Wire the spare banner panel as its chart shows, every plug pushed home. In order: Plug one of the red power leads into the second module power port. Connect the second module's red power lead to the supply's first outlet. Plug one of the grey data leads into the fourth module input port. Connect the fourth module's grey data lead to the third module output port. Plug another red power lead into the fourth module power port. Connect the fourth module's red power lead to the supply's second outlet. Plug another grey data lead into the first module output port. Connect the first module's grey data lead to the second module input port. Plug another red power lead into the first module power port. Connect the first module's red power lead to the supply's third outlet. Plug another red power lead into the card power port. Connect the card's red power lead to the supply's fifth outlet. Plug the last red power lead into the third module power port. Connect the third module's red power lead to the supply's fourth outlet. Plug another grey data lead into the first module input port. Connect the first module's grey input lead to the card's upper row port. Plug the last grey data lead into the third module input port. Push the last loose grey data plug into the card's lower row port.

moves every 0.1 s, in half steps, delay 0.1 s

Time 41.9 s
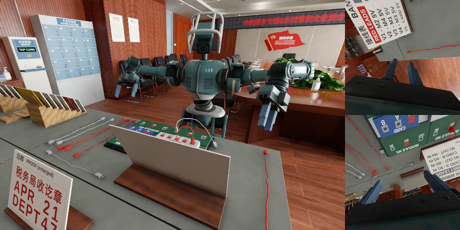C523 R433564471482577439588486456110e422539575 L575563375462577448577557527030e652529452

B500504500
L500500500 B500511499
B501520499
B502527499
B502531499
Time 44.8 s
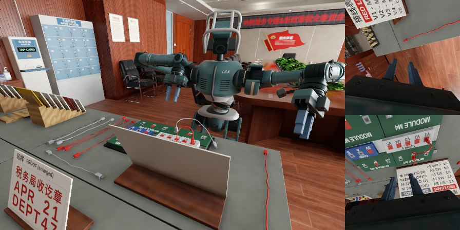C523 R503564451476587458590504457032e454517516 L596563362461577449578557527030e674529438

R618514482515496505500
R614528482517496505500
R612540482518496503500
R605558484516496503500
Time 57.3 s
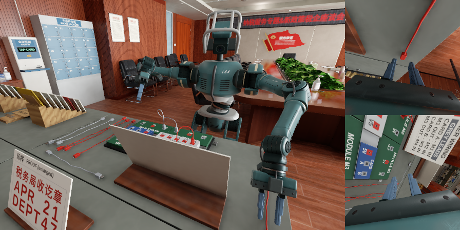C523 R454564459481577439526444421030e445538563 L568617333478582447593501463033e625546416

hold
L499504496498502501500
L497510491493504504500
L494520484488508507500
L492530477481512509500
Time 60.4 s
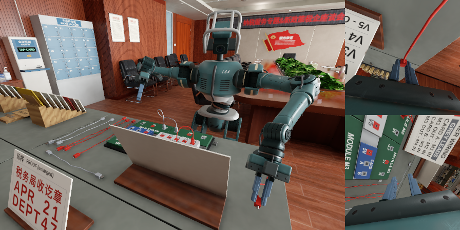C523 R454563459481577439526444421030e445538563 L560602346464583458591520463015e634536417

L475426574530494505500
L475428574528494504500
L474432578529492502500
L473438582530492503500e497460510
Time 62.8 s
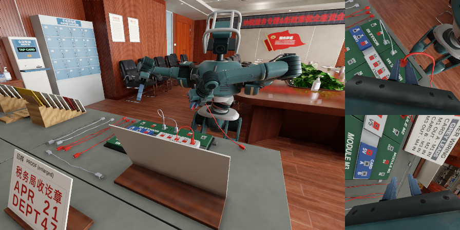C523 R454563459481577439526444421030e445538563 L525577462478573565595502531015e610524420

L494588521
L500596508e483546493
L502598501e487546494
L501596498e485552495
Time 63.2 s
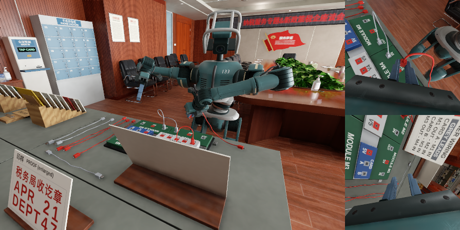C523 R455563459481577439526444421030e445538563 L524595466479570568595499531015e606535418

L501582498e486546498
L502568501e487534500
L500544500e494524500
L500524500
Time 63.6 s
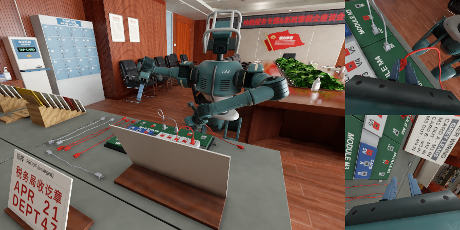C523 R454563459481577439526444421030e445539563 L524612466478570568595499531015e603543418

L500510500
hold
hold
hold
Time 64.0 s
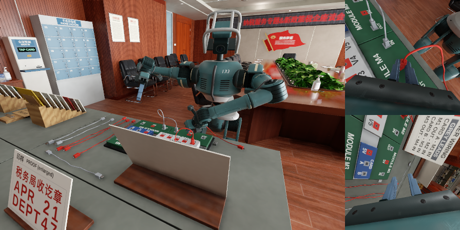C523 R455563459481577439526444421030e445538563 L524613466478570568595499531015e603544418

L500500500
L498506499502500501500
L498510499
L500512500
L500510500
L500512500
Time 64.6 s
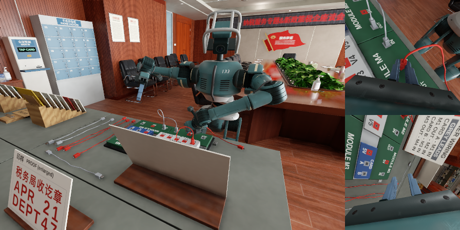C523 R455563459481577439526444421030e445538563 L524615466478570568595499531015e603546418

L500512500
L500516500
L500518500
L500518500
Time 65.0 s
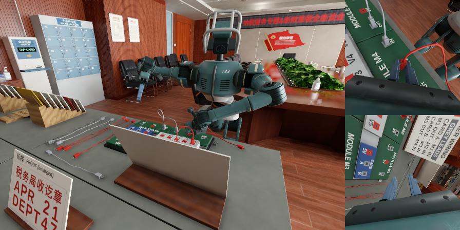C523 R455563459481577439526444422030e445538563 L524617466478569569595499531015e603547418

L500522500
L500522500
L500520500
hold
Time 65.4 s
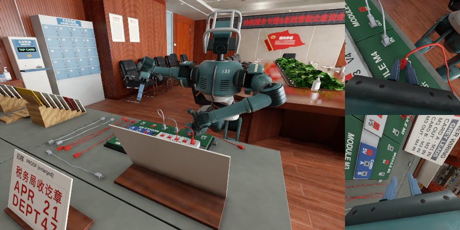C523 R455563459481577439526444422030e445538563 L524618466478569569595499531015e603548418

hold
R510502501503492503503 L500512500
R524502503506482506500 L500504500498498499515
R548500508512468514500 L500502500
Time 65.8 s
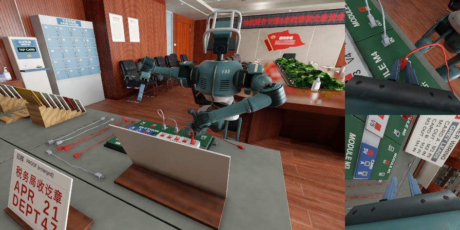C523 R457564460483578439532446422030e445538563 L524618466478569569595499531015e603548418

R569500513515456519500 L501500498498500499500
R589500517518446522500 L502490492
R603502519520440523500e497470468 L505478483
R609502518518436522500e500466458 L510460467
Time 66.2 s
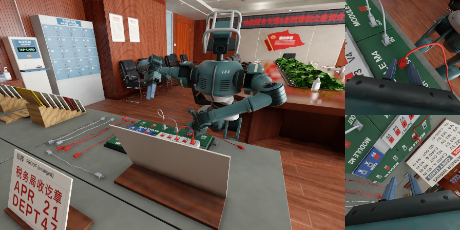C523 R474564463491583445566463434033e444535558 L524616464478570568595499531030e604547418

R614502518516434522500e503460449 L514444452
R619502515515434521500 L519426439
R624500512513436521500 L520412433e539454497
R627500509510438516500 L518400441e533444502
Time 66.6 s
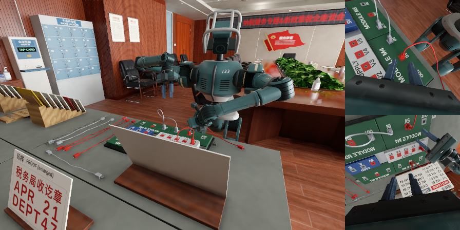C523 R499564467502588452594482470033e445526545 L528601453478570568595499532030e611539417

R624500506509442513500 L515394457500500500500
R623502500507446512500 L514394473496496499500
R625502494505448510500 L520400483490490497500
R624502485504452507500e558456390 L537418488478480496500
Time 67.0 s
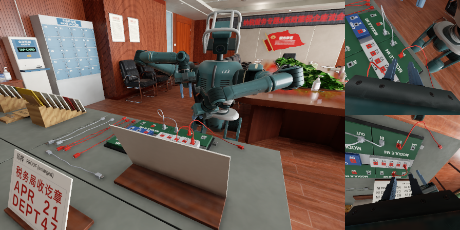C523 R528565467512591461599493513033e452516523 L532577446475574563593500536030e618527418

R621506480502456507500e570460394 L558436488468470495500
R618512475500460506500e576474395 L581454483462462495500e610416544
R616520470501464504500e581488397 L597464475457458495500
R609534464501468504500e583500404 L607470463459458496500
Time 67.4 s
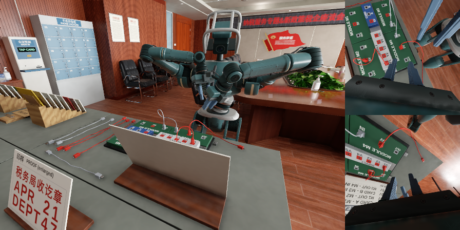C523 R550567462517592465593497537033e468509501 L547569442466587536582509557030e640510427

R602548460499470502500e583514412 L609474451463460499500
R590562458499476502500 L603482435465462500500e618516552
R584574458499480502500 L597488421466464502500e607550541
R573584459498482501500 L587496405468464503500e588572527
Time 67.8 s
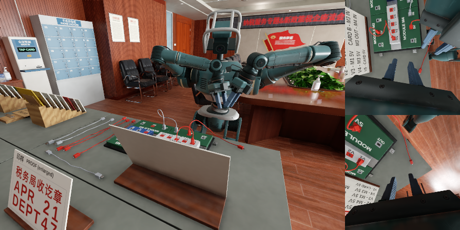C523 R570579454521593469584499554033e486514484 L569565430459591502563527573030e665513439

R564592461498484499500 L579500392465464504500e570568525
R557600463498488499500 L567500382465464504500e553566518
R552600468498492499500 L559498380467464507500
R542594471498496499500 L552498384470466508500
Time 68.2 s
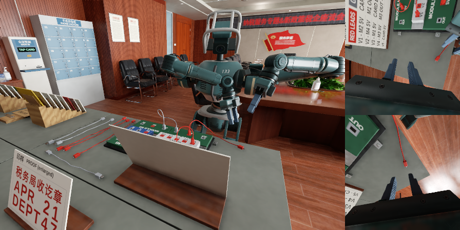C523 R583599447523593471579500562033e500525474 L583564407459586469541548578030e678527443

R535584475498498499500 L541498398472472508500
R525564480500498500500 L530498423479480506500
R514542488 L519500449486486504500
R506520494 L510500474
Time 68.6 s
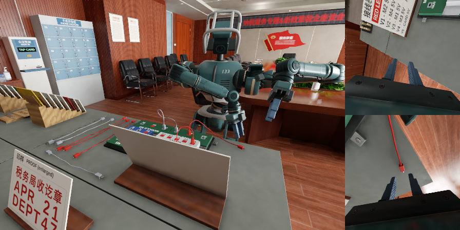C523 R589614443524593471577500563033e507534470 L590564390461577450526562574030e681532445

hold
hold
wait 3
R498498499
L498500499
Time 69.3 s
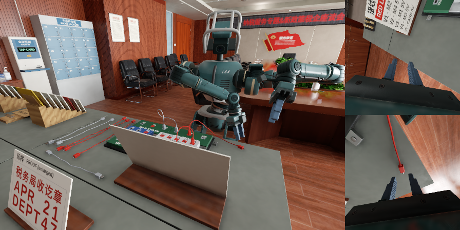C523 R589614443524593471578500563033e508535470 L590564389461577450526562574030e681532445

hold
hold
hold
R502506499493500496500
R503514497486500492500
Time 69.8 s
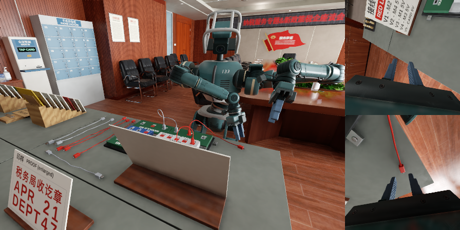C523 R589614442524593471578500563033e507535470 L590564389461577450526562574030e680532444

R504524495478500483500
R505532491472498477500
R506534494468498474500
R508534494470498476500
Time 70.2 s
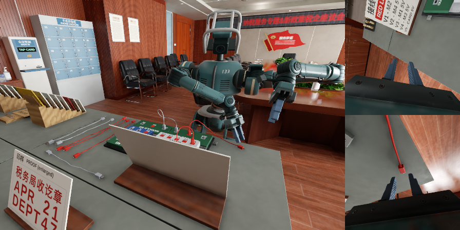C523 R590620441538580454577501564033e502544470 L590564389461577450526562574030e680532444

R507530496477500480500
R503526497486500490500
R501518498493500496500
R501512498496500499467
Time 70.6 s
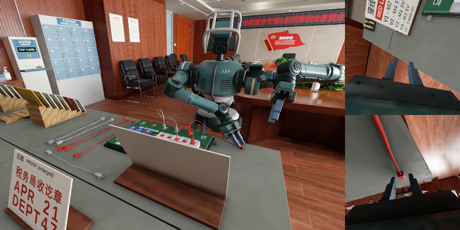C523 R591625440545571445577500564033e498555471 L590564389461577450526562574030e680532444

hold
hold
hold
hold
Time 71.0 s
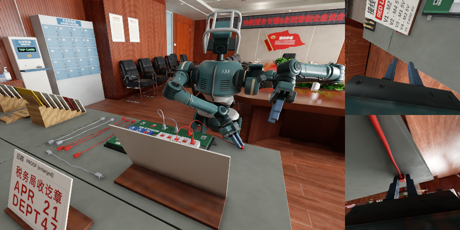C523 R591626441545570445577501564015e498556472 L590564389461577450526562574030e680532445

hold
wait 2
R498492499
R498482499502502499500
R494464500509506492500
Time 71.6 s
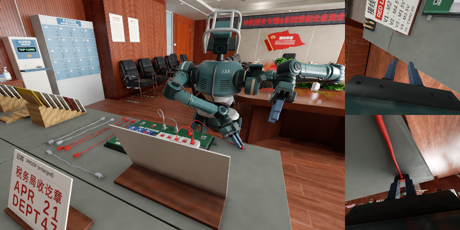C523 R591625440545570445577501564014e498555471 L590564389461577450526562574030e680532444

R485450500517512486500
R475434501528522477500
R466426500537530467500
R456422499545536463500
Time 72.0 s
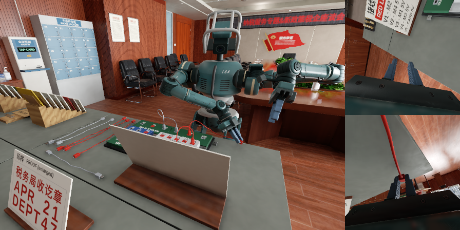C523 R587614441548572450583482553014e489548474 L590564389461577450526562574030e680532444

R449420497547538462500
R444420498548540464500
R442424499547538468500
R438426498546536472500
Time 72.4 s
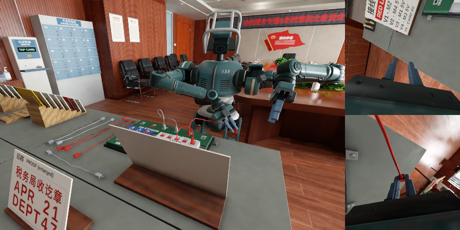C523 R576597440554574461583447516015e474540483 L590564389461577450526562574030e680532445

R434428499545534474500
R428434497547534477500
R421438497551536476500
R417444498553538476500
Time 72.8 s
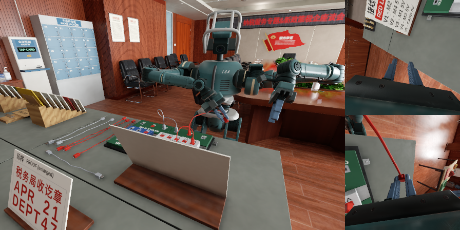C523 R562582439559575471571434476015e463537494 L590564389461577450526562574030e680532445

R415448497554538479500
R413450497556540481500
R413452499557538484500
R411456498559540484500
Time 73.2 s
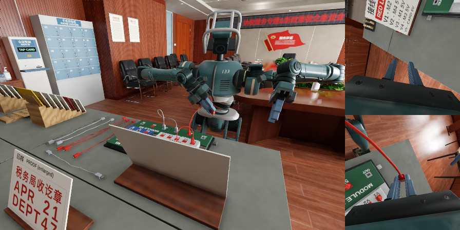C523 R544571439564575483549443434015e456537503 L590564389461577450526562574030e680532445

R409460497560540487500e489482522
R409472496559540491500e493482517
R413486497557538492500e494490513
R428514497550532494500e496502507
